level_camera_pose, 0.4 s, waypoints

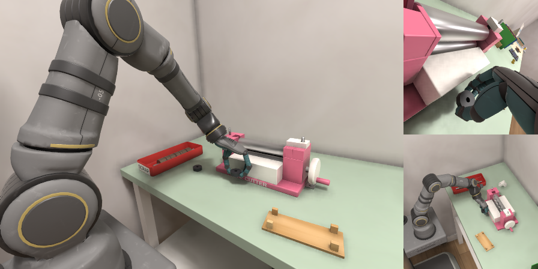R 82 271 509, -1 100 1, 90 1 -44, 28, tips 13 16 104, 18 57 105, 3 56 105. Base. Camera 313, -2 28 96, 100 8 0
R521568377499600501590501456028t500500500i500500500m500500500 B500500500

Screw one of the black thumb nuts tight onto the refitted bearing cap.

R529527376499600508600501501013t501513497i500491498m500495499
